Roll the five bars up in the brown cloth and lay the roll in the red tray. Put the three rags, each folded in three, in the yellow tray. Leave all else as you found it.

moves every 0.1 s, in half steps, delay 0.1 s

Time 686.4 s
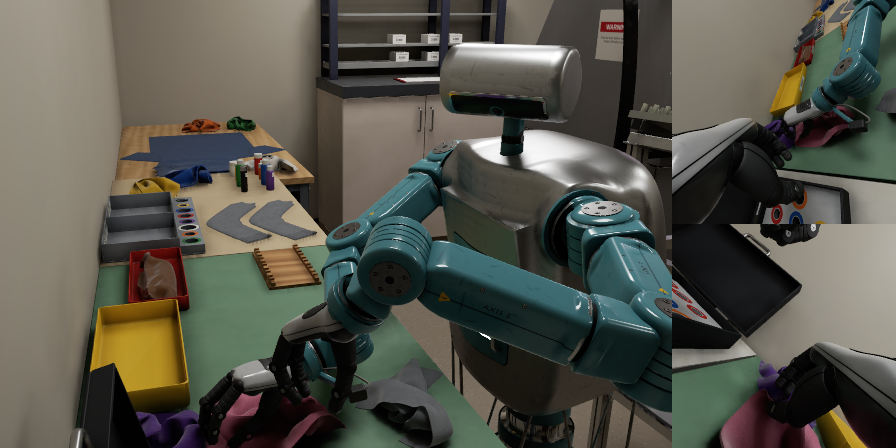C519 R460644443448581474427442464021t515529624i521565626m504565625e508611538 L492612418500600500584500446031t515476624i521430625m504430625e578585396

R497504505499506504500i500499500
R495504505499504502500m500499500
R493502506t501502500i500497500m500498500
R495500505500502500500t501503499i500497499m500499500
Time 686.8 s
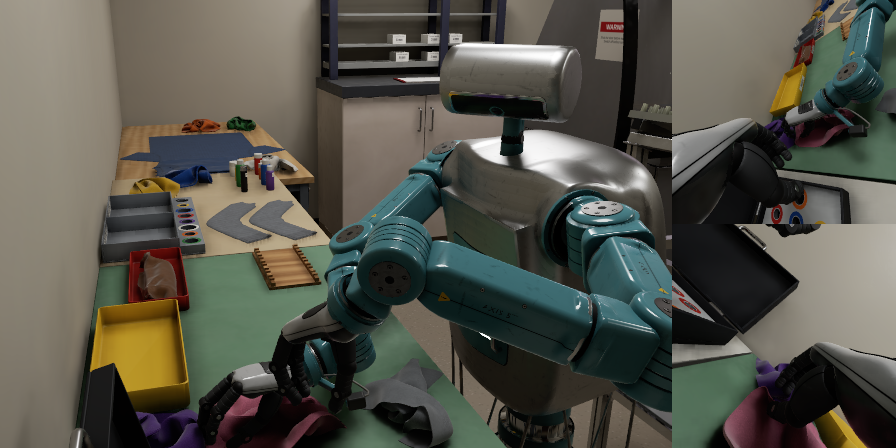C519 R459645444445580476427440468021t515529624i521565626m504565625e510612537 L492612418500600500584500446031t515476624i521430625m504430625e578585396

R499498506t501508498i500494498m500498499
Rt500501500i500498500m500499500
Rt500505499i500496499m500498499
Rt501508497i500494498m500497499
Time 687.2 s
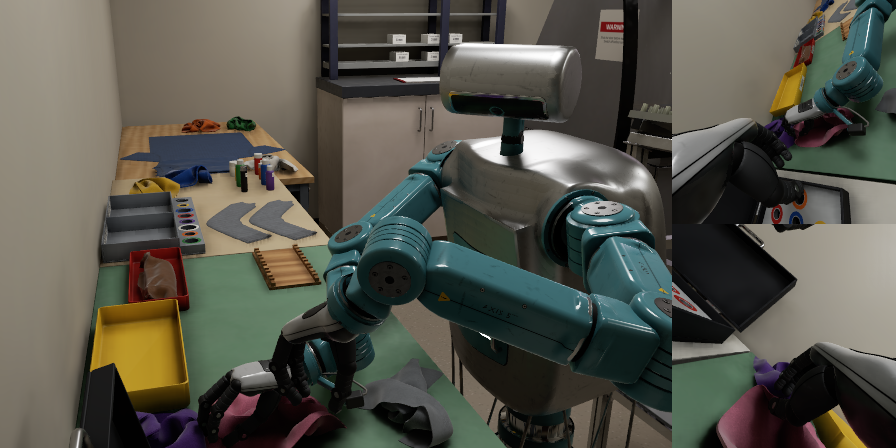C519 R458645445445580476427440468012t516534623i521560624m504563625e509612538 L492612418500600500584500446031t515476624i521430625m504430625e578585396

Rt500498501i500502501m500500501
hold
Rm500501501
Ri500502500
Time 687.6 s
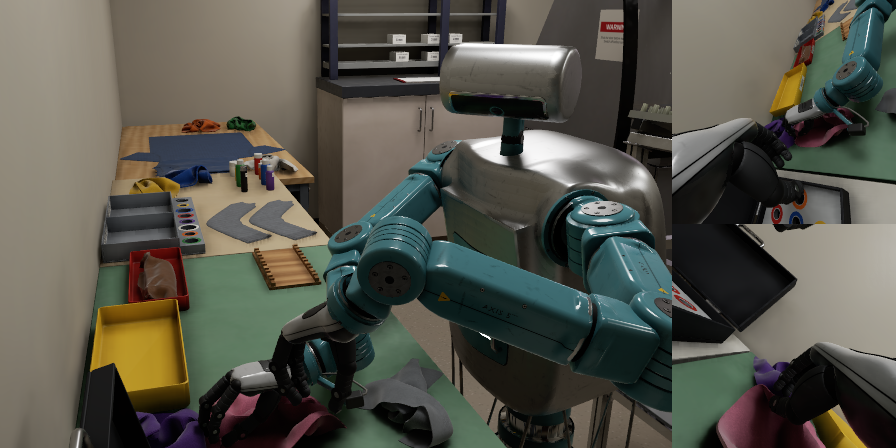C519 R458645445445580476427440468012t516534624i521560625m504562625e509612538 L492612418500600500584500446031t515476624i521430625m504430625e578585396

hold
hold
R498500499503494495500e489490505
R498500499505490488500
R496502499507488486500
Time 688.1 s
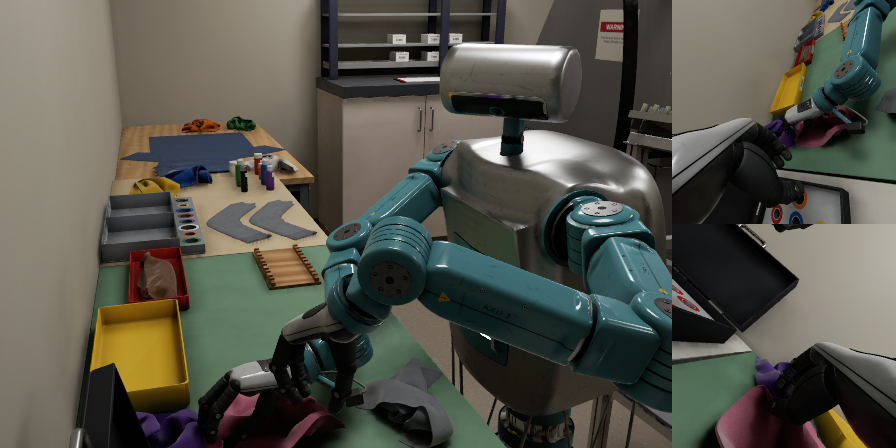C519 R458645445447582476426442466015t515532624i521562625m504562625e508611538 L492612418500600500584500446031t515476624i521430625m504430625e578586396

R498502499507488486500
R498502499507488486500
R498502499507488486500
R497504497507488488500
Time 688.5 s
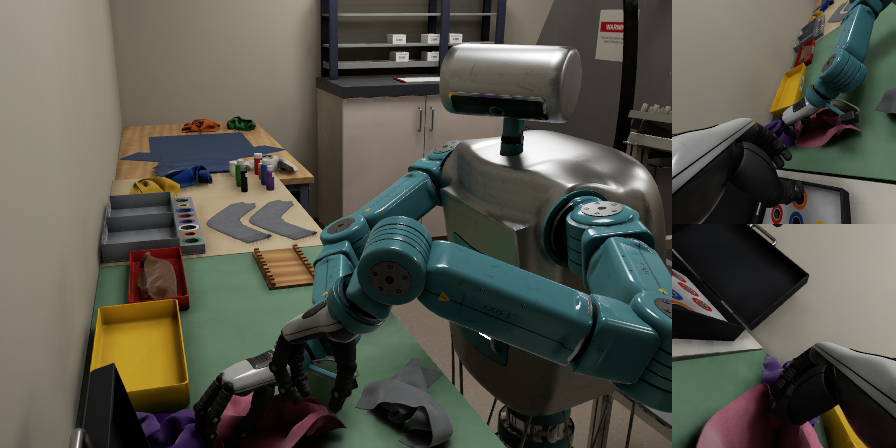C519 R458646445459588476424452456015t515532624i521562625m504562625e505609540 L492612418500600500584500446031t515476624i521430625m504430625e578586396

R497502497507490488500t500501500i500498500m500498500
R500502498504494493500t500504499
R500502502503498495500t500502500m500498500e494488501
Rt500502500e496488501
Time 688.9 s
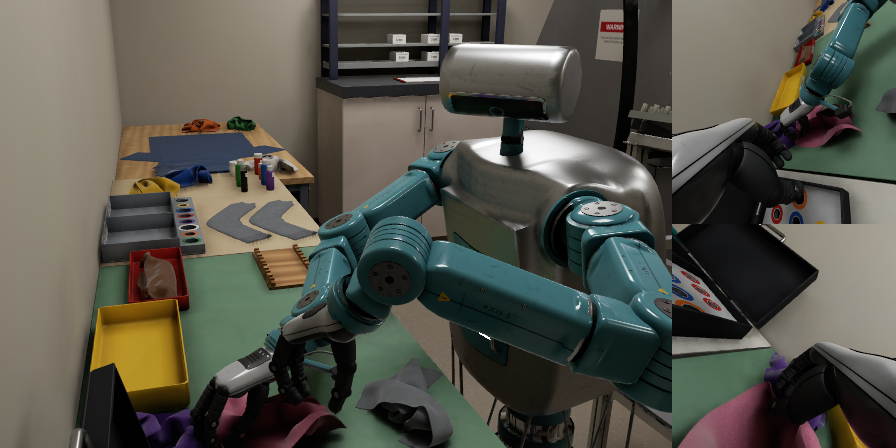C519 R458646444466591478424459450012t515534624i521560625m504561625e504607540 L492612418500600500584500446031t515476624i521430625m504430625e578586396

R500502502501500498500t500506499i500496499m500498499
Rt500501500i500499500m500499500
R502502500501500498500t500503499i500497499m500498499
R502502500t500499501i500500501m500499501
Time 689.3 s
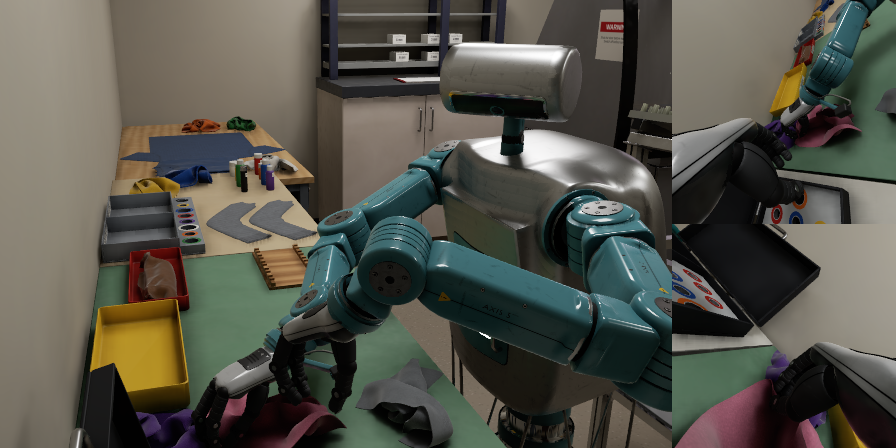C519 R458647445468592479423461449007t515537624i521558625m504559625e504606540 L492612418500600500584500446031t515476624i521430625m504430625e579585396

Rt500501500i500499500m500500501
R500502502t500506498i500496499m500498499
Rt499500500i500499500m500499500
Rt500504499i500497499m500497499
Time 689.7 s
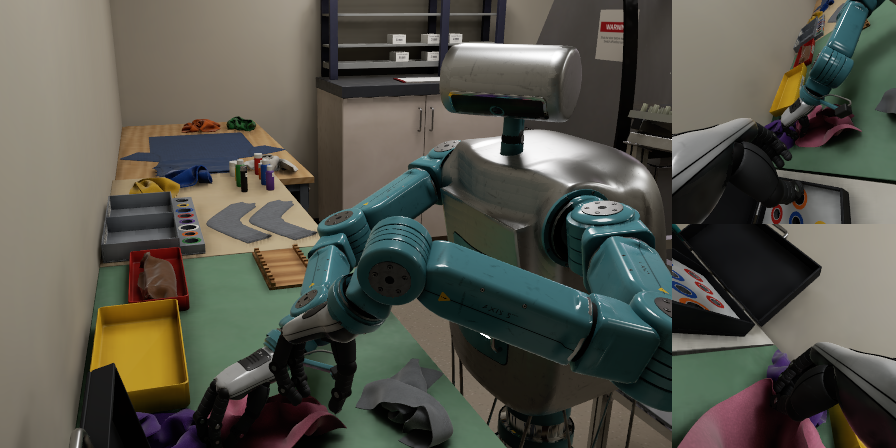C519 R459647445468592479423462449002t515540623i521556624m504558625e504606540 L492612418500600500584500446031t515476624i521430625m504430625e579585396

Rt501508497i500494498m500497499
Rt502513496i500492497m500495498
hold
hold
Rt501508497i499494498
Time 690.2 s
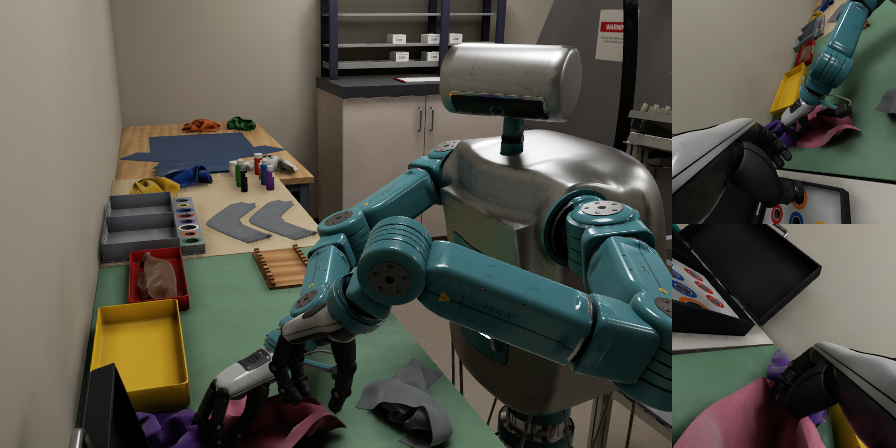C519 R459647445468592479423462449000t516544622i521554624m504554624e504606540 L492612418500600500584500446031t515476624i521430625m504430625e579585396

Rt501510496i499492497m500498499
Rt501513495i499490496m500497499
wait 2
Rt502512495i499491497m501496499
Ri499491497
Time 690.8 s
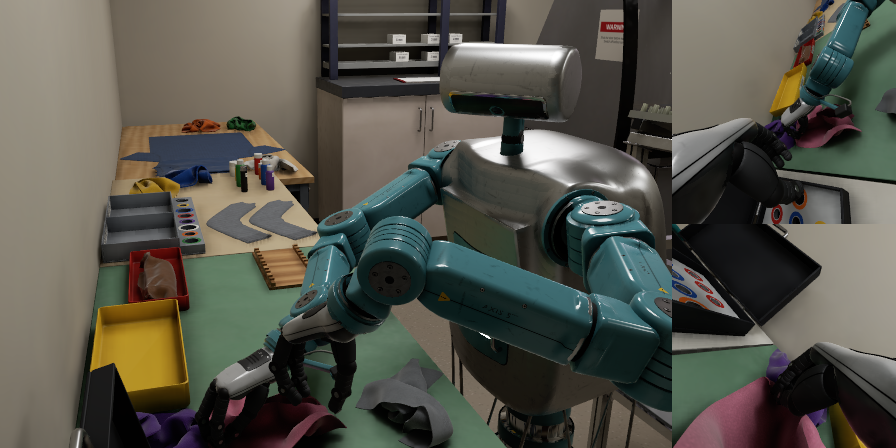C519 R459647445468592479423462449000t514547622i522552624m504552623e504606540 L492612418500600500584500446031t515476624i521430625m504430625e579585396

Rt503511495
Ri498490496m500496498
R500498500
hold
R502494501
R502490501
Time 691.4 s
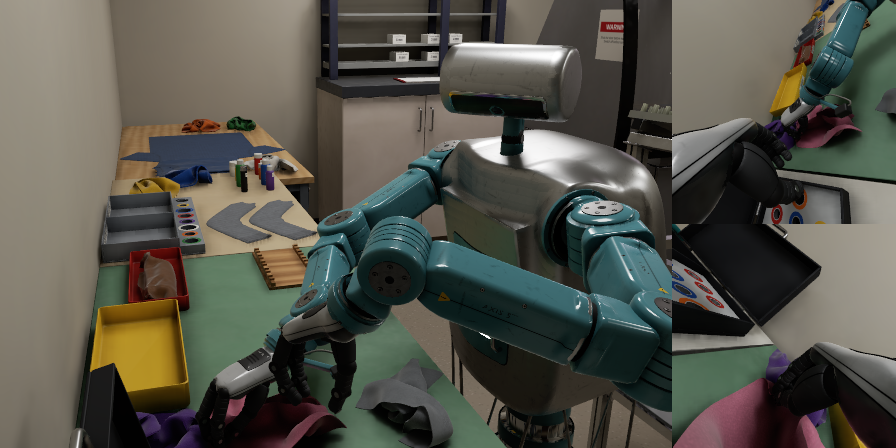C519 R459647445468592479423462449000t513547622i521552625m504552624e504606540 L492612418500600500584500446031t515476624i521430625m504430625e579585396

R503484503
R503482503i499489495
R503482503
R503480505e489484507
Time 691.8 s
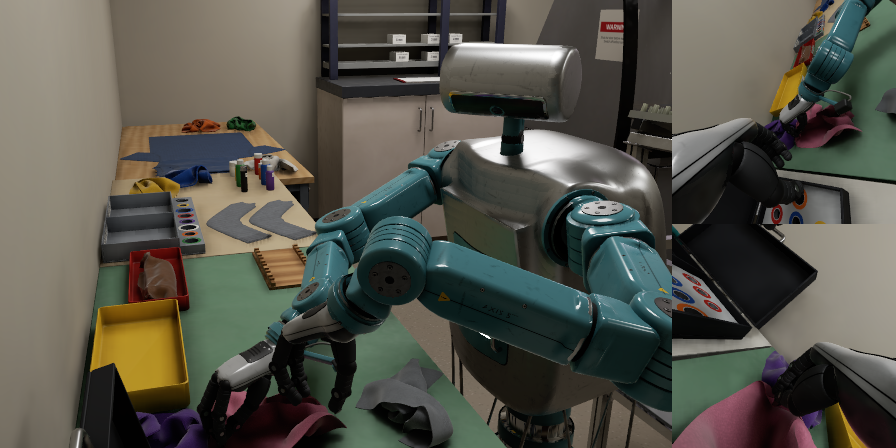C519 R459644446468592479423462449000t513547622i521552625m504552624e503605541 L492612418500600500584500446031t515476624i521430625m504430625e579585396

R503480505e487480507
R503480503e489480505
R503482503e491482504
Rt503507497i500493497m500498499
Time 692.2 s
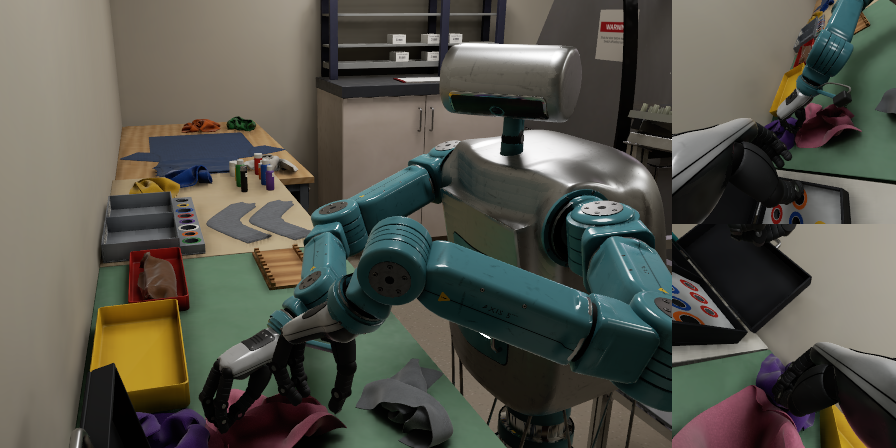C519 R460640447468592479423462449000t513547622i521552624m504552624e500601543 L492612418500600500584500446031t515476624i521430625m504430625e578586396

Rt502499500i501498499m500501500
Rt502495501i501501500m500502501
Rt501496501
R502498501t501497501i500501501
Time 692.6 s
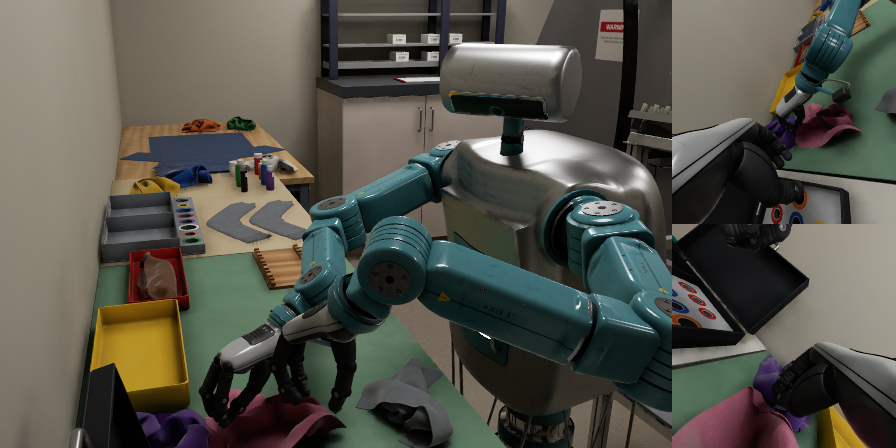C519 R460638447468592479423462449000t514545622i522553625m504553624e500600543 L492612418500600500584500446031t515476624i521430625m504430625e578585396

R503494505501498498500t501497501i500501501 L500500502500498500500
R504484516t501493501i500505501m500505501 L501502504500496500500
R507470531503496497500t500490501i500508500m500507500 L504506507500492500500
R511458547503494495500t500493501i500505500m500505500e465476550 L507508511500488500500
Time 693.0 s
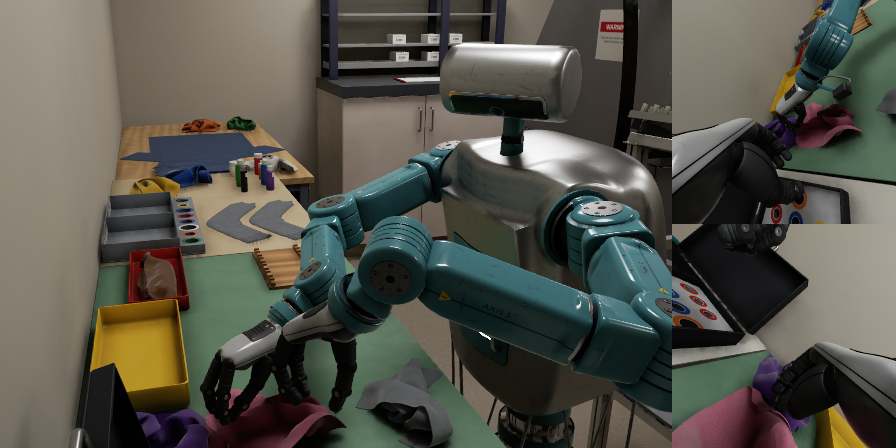C519 R461637448469593479423463448000t515540623i522555626m504555625e498599545 L493612418500600500585500447031t515476624i521430625m504430625e579585396

R513452554504492493500t500491501i499508500m500507500e463466558 L507510511502484500500
R514452556504494491500t501496501i499503500m500504501e466468557 L505510511505482497500
R513462553504494491500t501492500i499508500m500508500e474478554 L503512512508480492500
R510476549502494489500t500498500i500502500m500502500e480488552 L503514512511480487500
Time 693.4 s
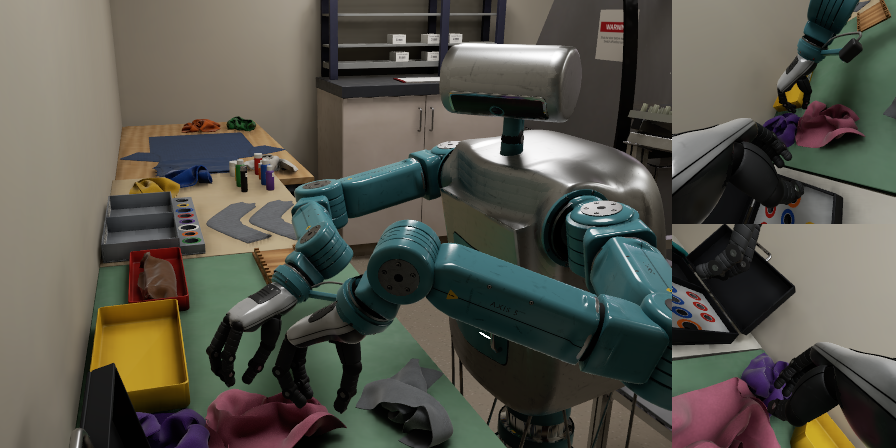C519 R464627459474595480424467444018t515530624i521563626m504563625e491594556 L494614420501600502590500457031t515476624i521430625m504430625e581586395

R506484544499496488500t500494500i500506500m500506500 L501516512515478484500
R507492539499498488500t500498500i500502500m500502500 L501518512519478483500
R507496537499498488500t500496500i500504500m500504500 L500516510521478483500
R505496538499498488500t500498500i500502500 L500516510521476483500
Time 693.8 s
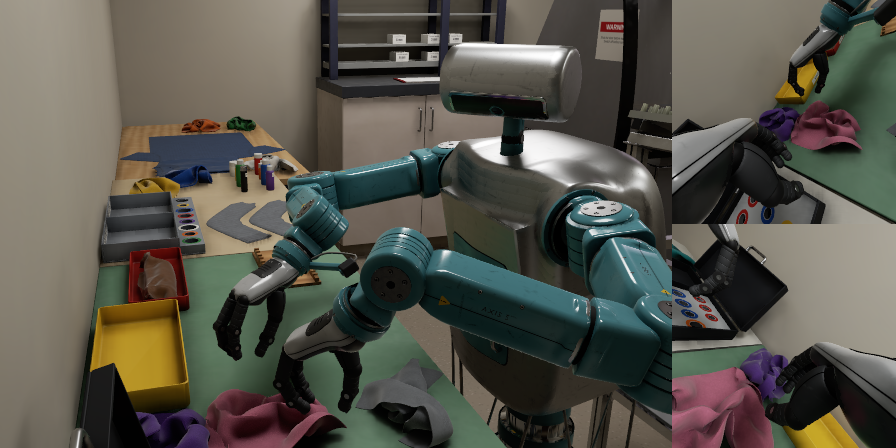C519 R466623469482596479424473441029t515525624i521569626m504569625e487592567 L495617424511599513596493472031t515476624i521430625m504430625e580586395

R503496538499498488500t500498500m500502500 L500516510520476481500
R505496538499496488500t500498500i500501500 L500516510520478481500
R505496538499496488500m500501500 L500518510521478483500
R505496538499498488500i500501500m500501500 L500518510519478483500
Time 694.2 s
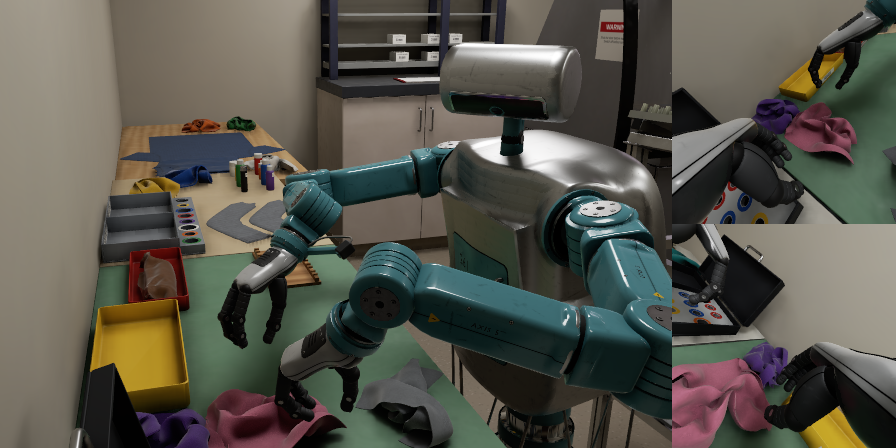C519 R467623477491597478423479440033t515523624i521571626m504571625e486593575 L495620426520593531598483487031t515476624i521430625m504430625e578588396

R507496537499498488500e495496540 L501516512518478481500
R507496537497498488500t500499500i500501500m500501500e498496542 L501518512520476481500
R505496538497498488500 L502518510521476483500
R505496538499496488500t500499500i500501500m500501500 L503518512521478483500
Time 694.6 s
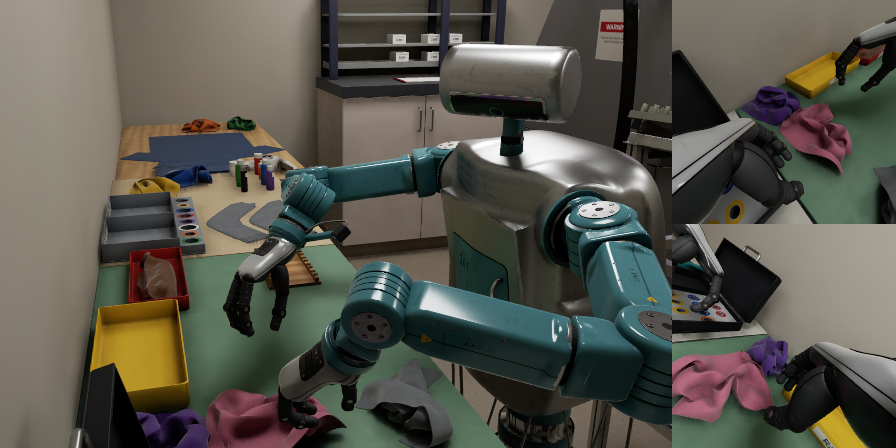C519 R469622485500597476422485439035t515522624i521572626m504572625e485593584 L495624430526584548596471500031t515476624i521430625m504430625e577589396

R505496538499496488500 L502518510521478483500
R505496538499498488500t500499500i500501500m500501500 L502518510520476481500t500499500i500501500m500501500
R505496538499498488500 L505518511518476481500
R505496538499498488500t500499500i500501500m500501500 L505518511519478483500
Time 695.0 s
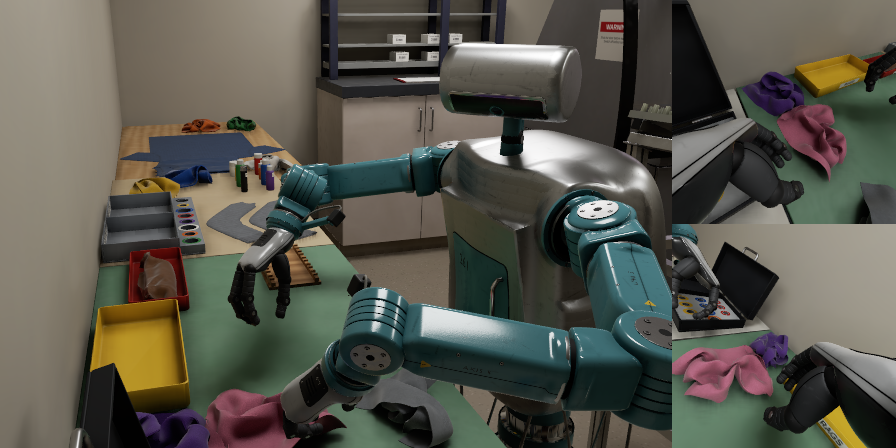C519 R471621493509597475423491437037t515521624i521573626m504573625e485594593 L496627432526572565590457511031t515476624i521430625m504430625e577591396

R505496538497496488500 L503518512521478483500
R505496536497496488500t500499500i500501500m500501500 L503518512521478483500
R506496534500498490500 L503518512519480483500
R505498528500498492500 L502514508515482486500
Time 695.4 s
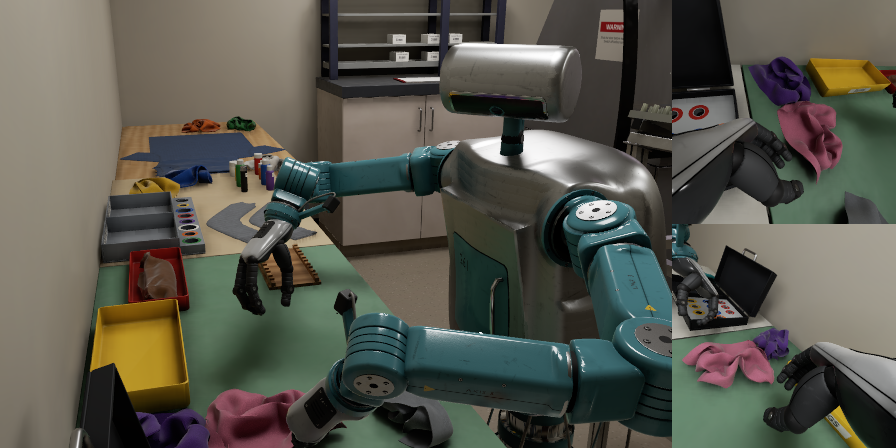C519 R472620502517595474423496436038t515520624i521574626m504574625e487594601 L497631436523558578581444518030t515476624i521431625m504431625e578593396

R502498518 L501510506510488491500
R502498510499500496500 L501504504505494495500
R501500504
L500500500
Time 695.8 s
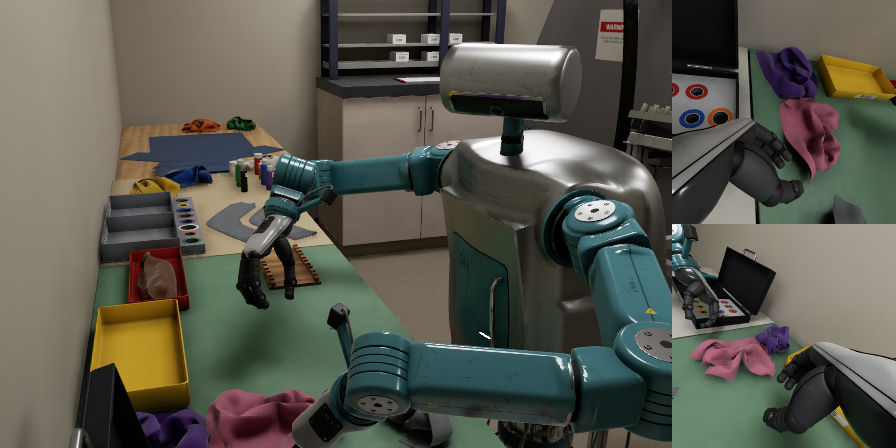C519 R473619506522594474424499435039t515520624i521574626m504574626e488594605 L497632437519549585574436520030t515476624i521431625m504431625e579594396

hold
R500500500
L500500500500498500500
L502500501498496500500
L505502503495494503500
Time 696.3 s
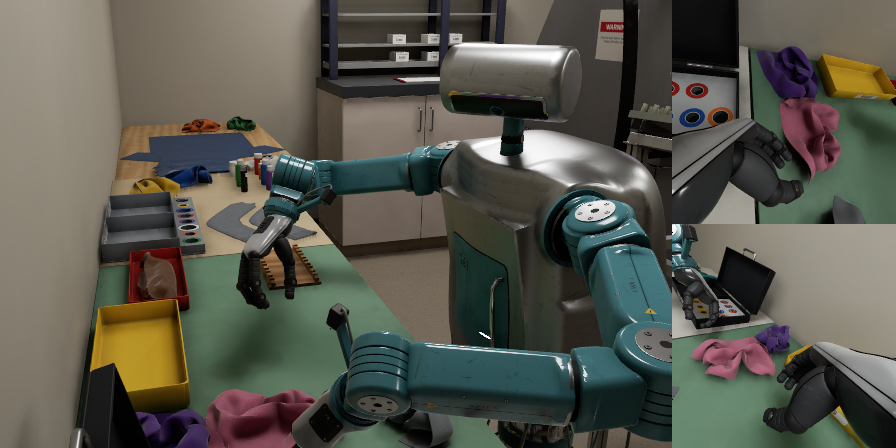C519 R473619506522594474424500435039t515520624i521574626m504574626e488594605 L497632437519549585574436521030t515476624i521431625m504431625e579594396

L508504508491486504500
L509506512487480505500
L512508516483474508500
L514508517481472509500
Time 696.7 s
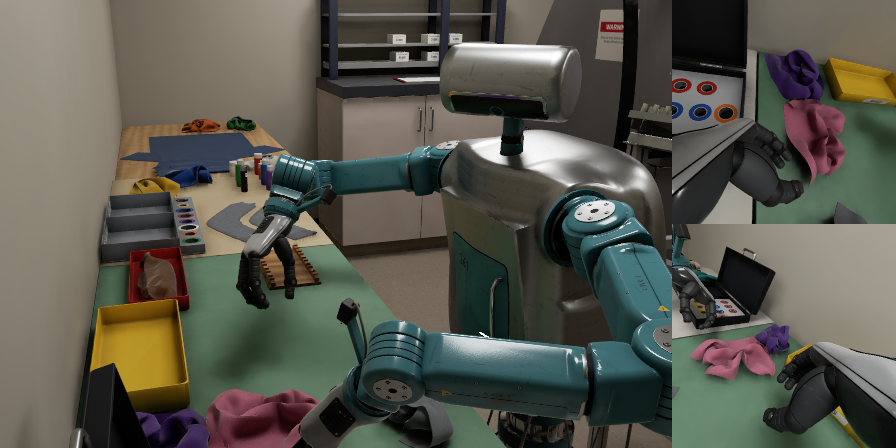C519 R473619506522594474424500435039t515520624i521574626m504574626e488594605 L498633439510555583573440532030t515476624i521431625m504431625e584593395

L514506517481472509500
L512506518483472508500
L513508520483472508500t500499500i500501500m500501500
L513508520481472509500i499500500
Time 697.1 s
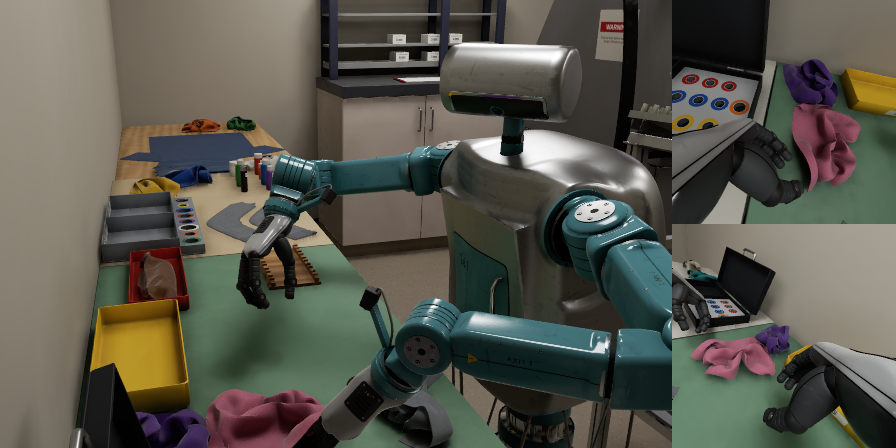C519 R473619506522594474424500435039t515520624i521574626m504574626e488594605 L500635442489566574568450554030t515476624i521431625m504431625e591590395

L513508520481472509500t500495499i500503499m500502499
L512508518483472508500t500499500i500501500m500501500e492500500
L511508518483474506500
L505508519485478506500
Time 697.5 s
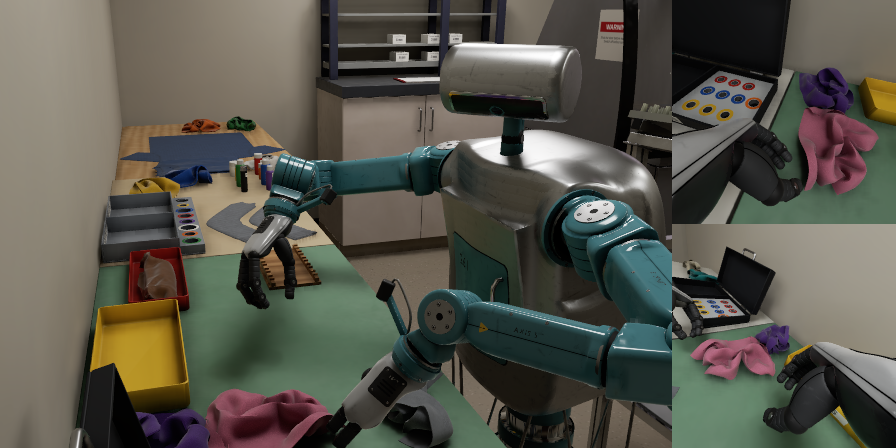C519 R473619506522594474424500435039t515520624i521574626m504574626e488594605 L502638446471574561557463573025t516473624i521433625m504432625e592590395

L500512518489482505500
L496512517493488504500
L492512516
L488514517
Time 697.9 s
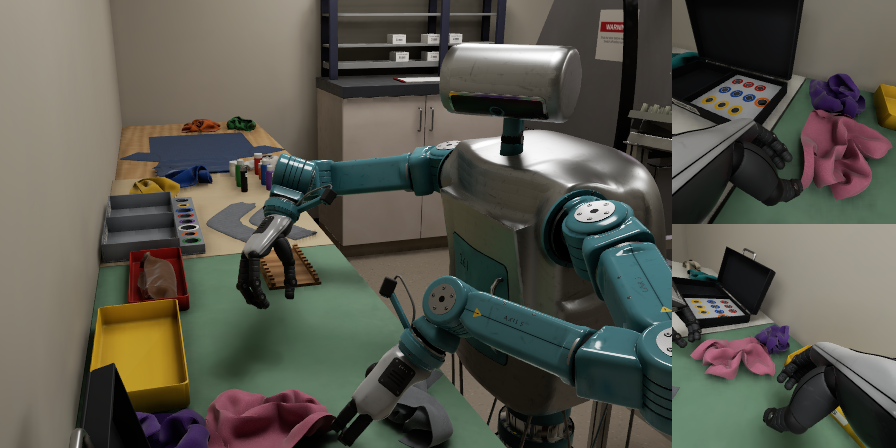C519 R473619506522594474424500435039t515520624i521574626m504574626e488594605 L502640449460577549548472583026t515474624i521432625m504432625e585594395

L485516516
L485514516
L487512515
L491510513
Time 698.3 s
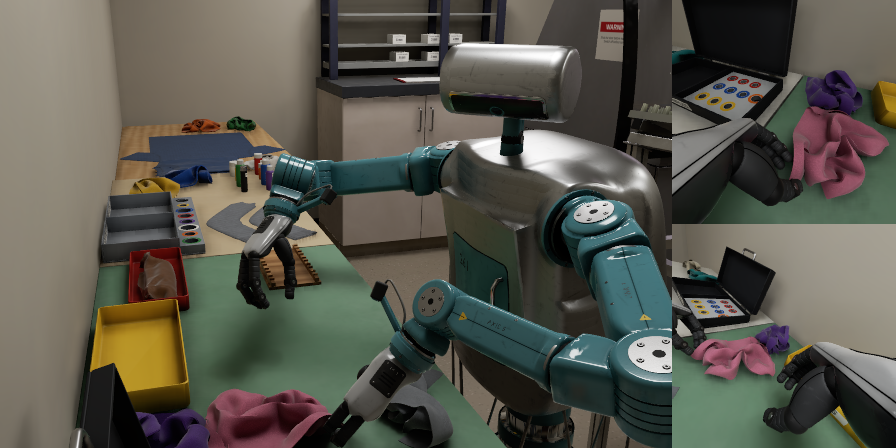C519 R473619506522594474424500435039t515520624i521574626m504574626e488594605 L499643453460578549547472583026t515474624i521432625m504432625e580597397

L494508508
L497504503
hold
hold
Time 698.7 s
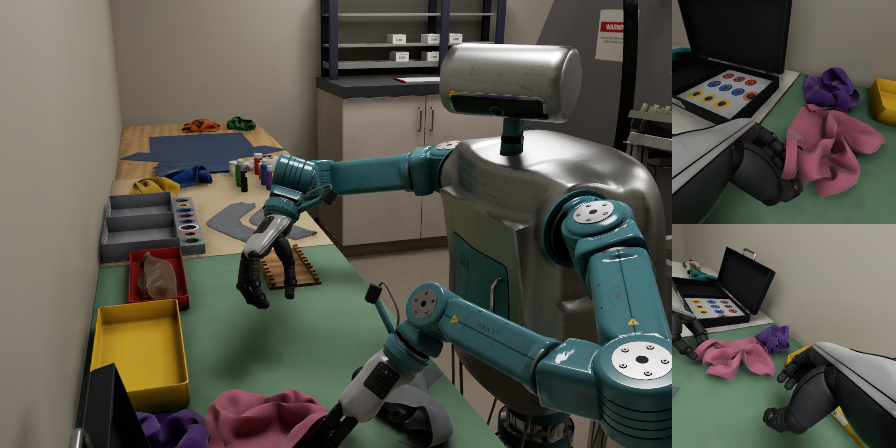C519 R473619506522594474424500435039t515520624i521574626m504574626e488594605 L498645455460578549547472583026t515474624i521432625m504432625e577599398

L499500502t500498500i500502500m500502500
Lt500496499
L498502500t500498500m500502500
L498502500t500496500i500504500m500505500
L499500502i500504500m500505500
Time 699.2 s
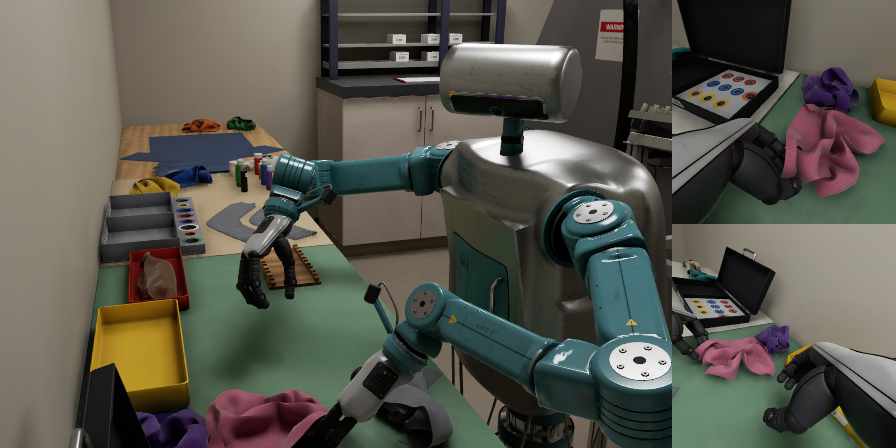C519 R473619506522594474424500435039t515520624i521574626m504574626e488594605 L497645455460578549547472583022t515471624i521434625m504434625e577599398

L499500502t500496500i500504500
Lt500498500i500502500
Lt500492498i500505499m500503499
Lt500499500i500501500m500501500
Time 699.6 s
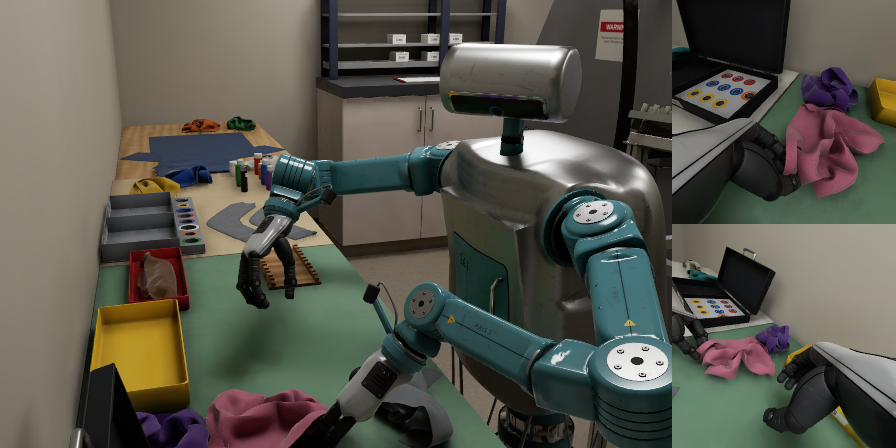C519 R473619506522594474424500435039t515520624i521574626m504574626e488594605 L497645455460578549547472583013t516467624i521439625m504439625e576599398

Lt500494498i500504499m500503499
Lt500494498i500505498m500503499
hold
Lt500498500i500502500
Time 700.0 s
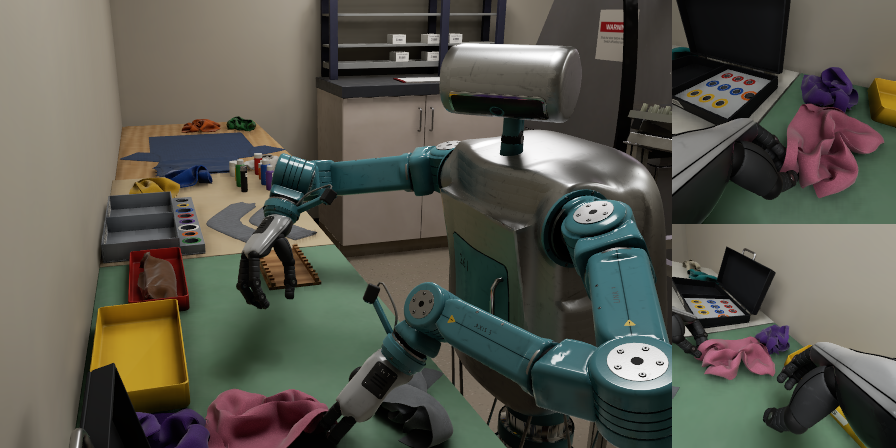C519 R473619506522594474424500435039t515520624i521574626m504574626e488594605 L497645455460578549548472583002t516460622i521444624m504443624e576599398

hold
Lt500498500i500501500m500501500
Lt501491497i499506498m500504499
Lt501488496i499509497m500505499
Lt501488496
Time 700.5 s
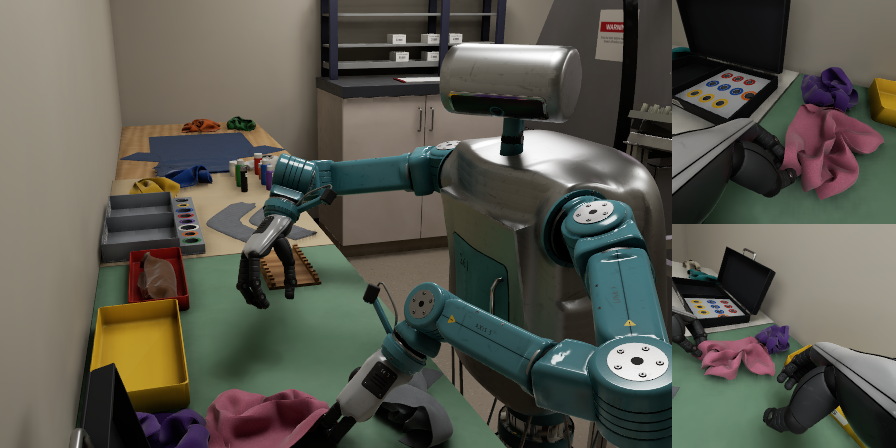C519 R473619506522594474424500435039t515520624i521574626m504574626e488594605 L497645455460578549548472583000t515458622i521445624m504445624e576599398

Li500509497m500503499
Lt502487495i499510496m500504499
hold
R500498500 L500498500i499511496
R500488500e503500495 L500488500t502487495e505508505
R502470500e510498489 L500470500500500502500m501504498e515512511
R502454501500500502500e515492486 L502456501t502486494e516510517
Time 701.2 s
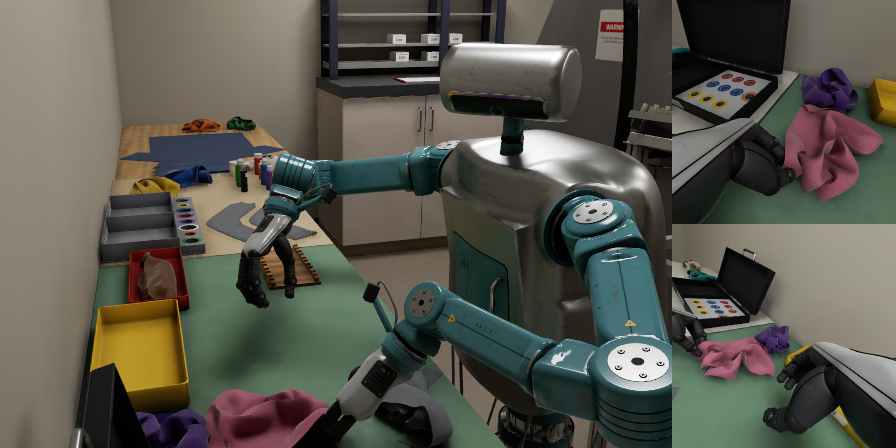C519 R473618506522594474424500435039t515520624i521574626m504574626e488594605 L497644455460577549548472583000t515458622i521445625m504448624e576600398

R502446501e515486484 L502448501e513504520
R500456500e515482486 L500454500e511498518
R498462499e514478490 L498462499e511494518
R500464500e514476490 L500464500e511494518
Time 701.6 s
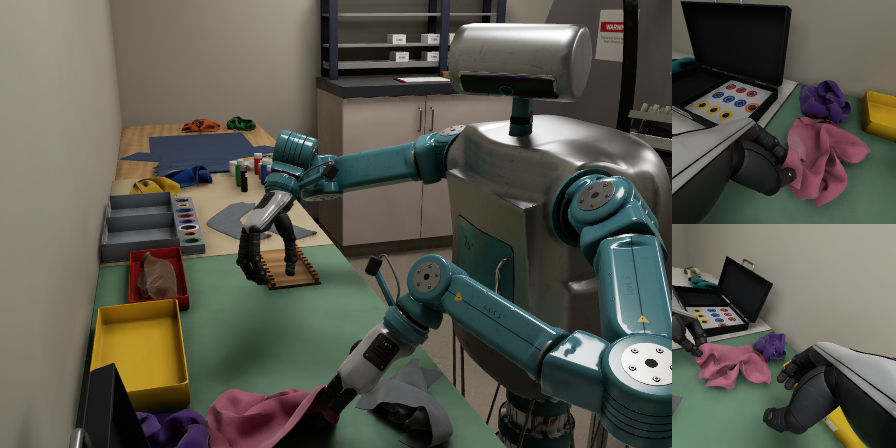C519 R473608506521594474424499435039t515520624i521574626m504574626e491592602 L497633455460577549548472583000t515457622i521445625m505448624e580601402

R500464500e514480490 L500464500e509498520
R498468500e515484486 L498468500e508504527
R498480499500500498500e518490488 L498480500e513510530
Re512502491 L500494500500498500500e510520526
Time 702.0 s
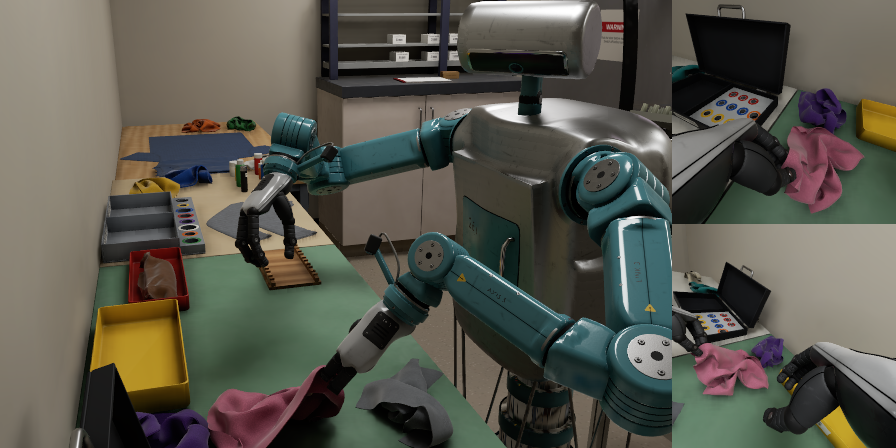C519 R473600506521594474424499435039t515520624i521574626m504574626e494587599 L497626455460577549548472583000t515457622i521445625m505448624e582600406

R500502500 Le503516514
hold
hold
hold
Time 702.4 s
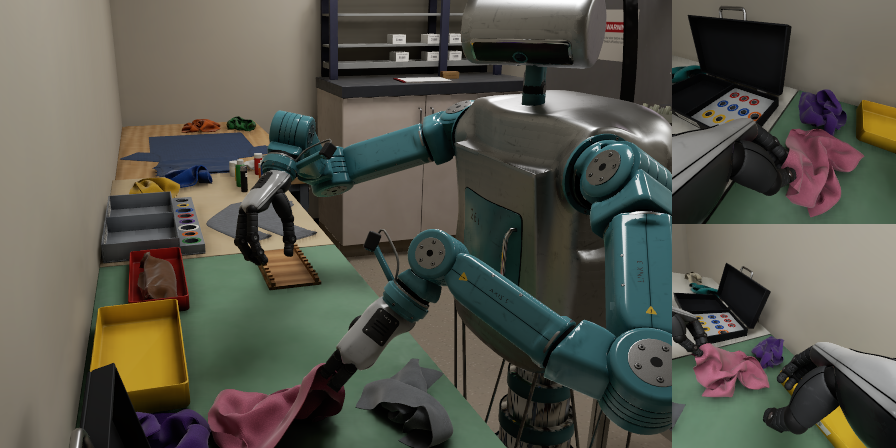C519 R473600506522594474424500435039t515520624i521574626m504574626e496588598 L497625455459577549547472584000t515457622i521445625m505448624e583603410

hold
hold
hold
hold
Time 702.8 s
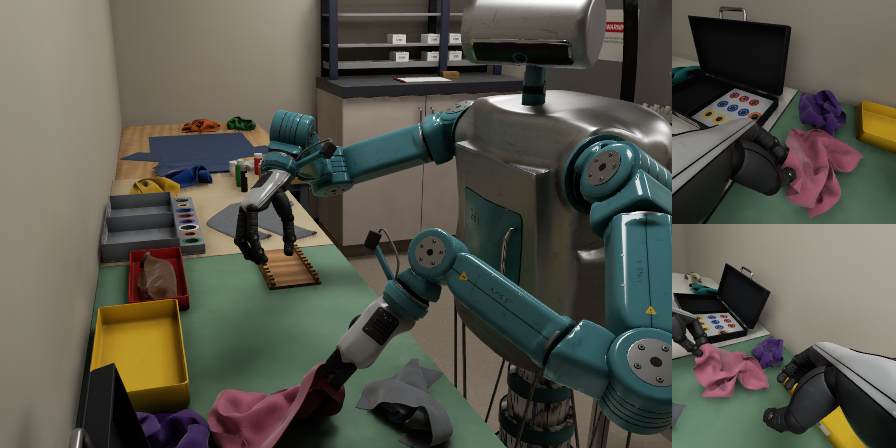C519 R473599506522594474424500435039t515520624i521574626m504574626e496588598 L497625455459577549547472584000t515457622i521445625m505448624e583603410

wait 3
R499500504 L498494500498502500500
R500502508498502499500 L496486501496506499500
R500506518495504497500 L493472506494512499500
R498510527492506494500 L490458509489518498500
R498512535490508492500 L484446510487522499500
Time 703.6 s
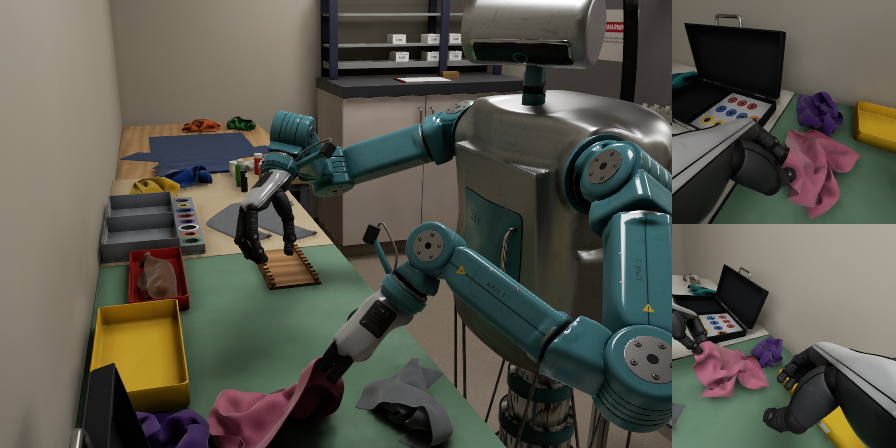C519 R473600508523593472423499436039t515520624i521574626m504574626e496589601 L496622456462579548551474582000t515457622i521445625m505448624e581601409

R499514539490508492500 L482440511485524499500
R500514541490508492500 L482438511485524499500
R499514539490508492500 L484438510485524499500i499511495
R499514539490508492500 L484438510485526499500
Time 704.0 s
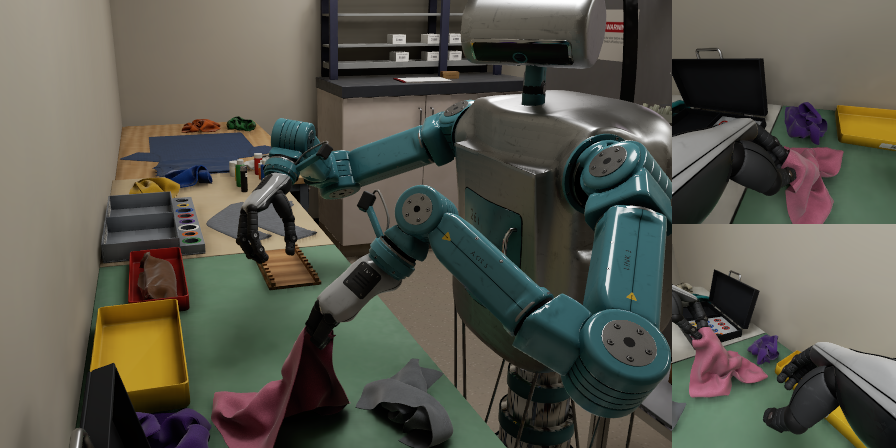C519 R473603516526589463419499441039t515520624i521574626m504574626e501593610 L493610458470584546564482575000t515457622i521445625m505448624e572596409

R499514539488510493500 L482438511485526499500
R498514542488510493500 L483440514485524499500
R500514541487508491500 L484442518487522499500
R500516541487508491500 L484446527488522501500
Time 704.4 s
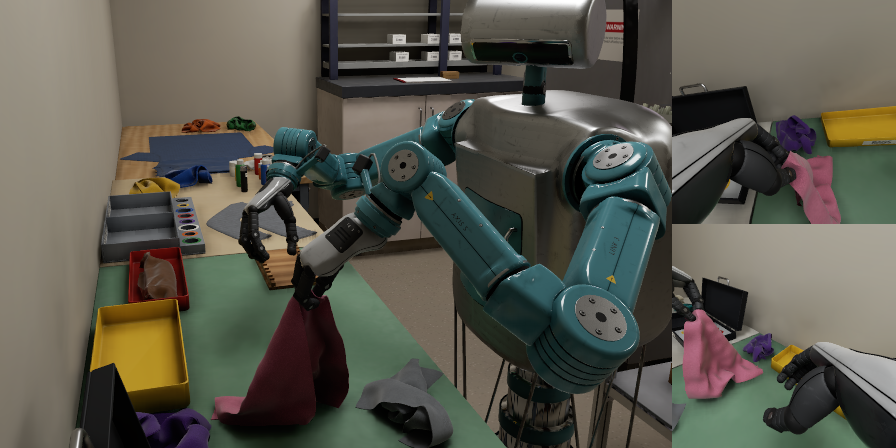C519 R473605524528584454415499447039t515520624i521574626m504574626e507596620 L490597460479589541577489563000t515457622i520445625m505448624e563589411

R502520543488508493500 L486450534490520500500
R504520544486508493500 L487454540490516500500
R504520544486508493500 L486456544492516500500e458452520
R504520542486508493500 L486458546492516500500e464442515
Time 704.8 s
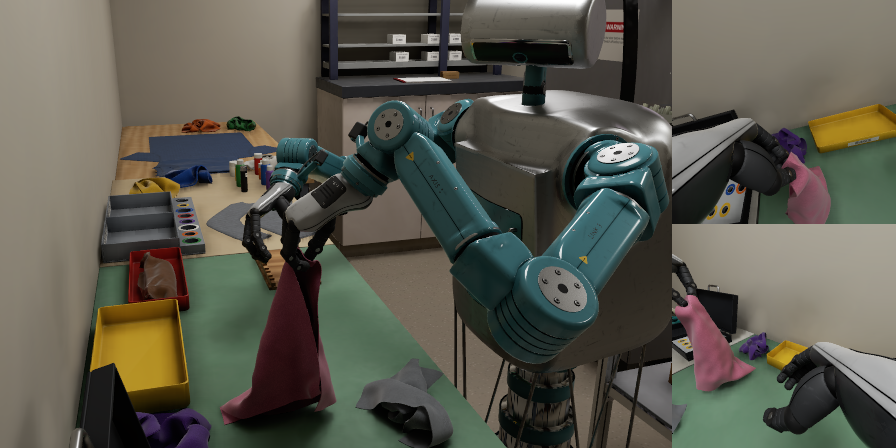C519 R473609533530578444412499452039t515520624i521574626m504574626e515597631 L487586467485592536585494552000t515457622i520445625m505448624e553582415

R504522542486508493500 L486456546492516502500e467440516
R504522544486506493500 L486456546492516502500e468442520
R504522544486506493500 L486456546492516500500e466450529
R504522544486508493500 L488456546492516500500e465460535
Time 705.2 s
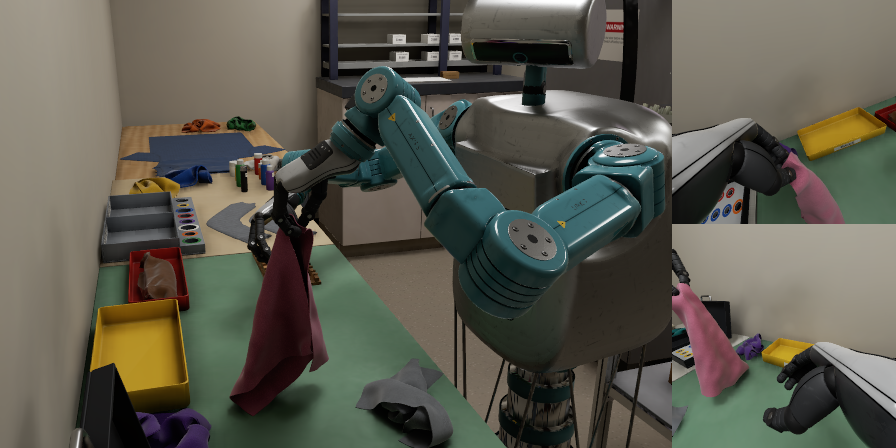C519 R474613542530570435410499457039t515520624i521574626m504574626e524596641 L484577477489594532591497541000t515457622i520445625m505448624e545570419

R504522542486508493500 L488458544492516500500e473454531
R504520540488508495500 L487462542492514502500e481444525
R502516534488506495500 L490466537494512501500
R504512524493504496500 L493476524496508501500
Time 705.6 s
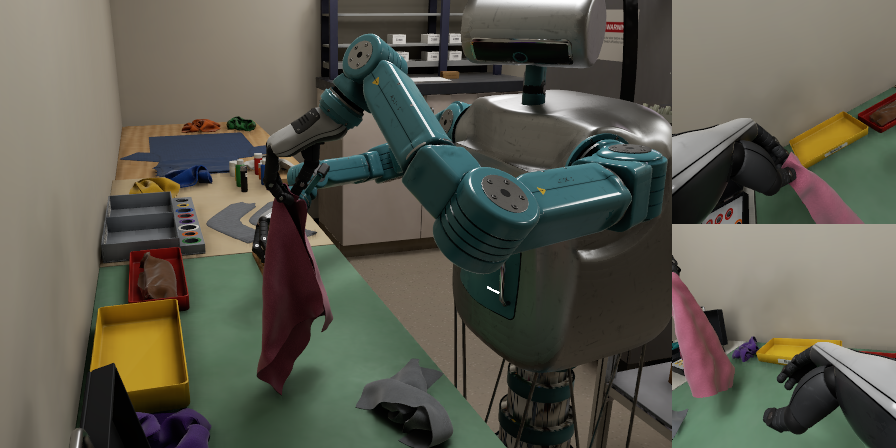C519 R475617551529561426407499463039t515520624i521574626m504574626e533593648 L482568486492596527595499531000t515457622i520445625m505448624e539559426

R501508512495502497500 L495486514498506500500
R501502504
hold
R500500500
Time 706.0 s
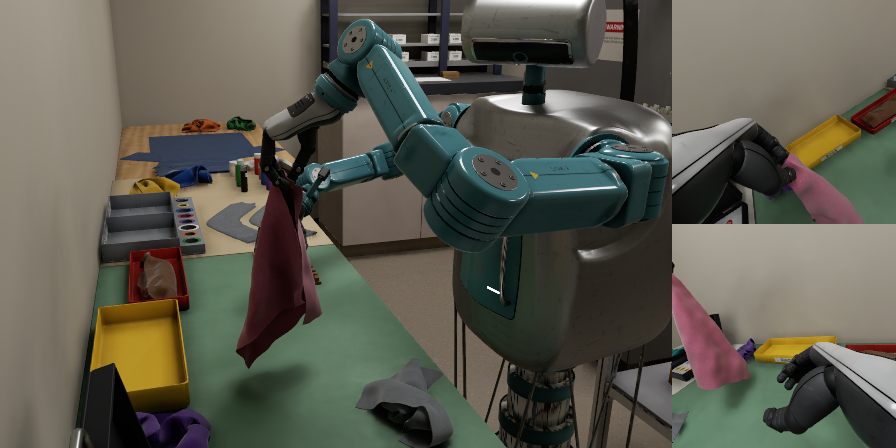C519 R475619554529557423406500465039t515520624i521574626m504574626e536592650 L480564490493597525596500526000t515457622i520445625m505448624e537556429

hold
hold
hold
hold
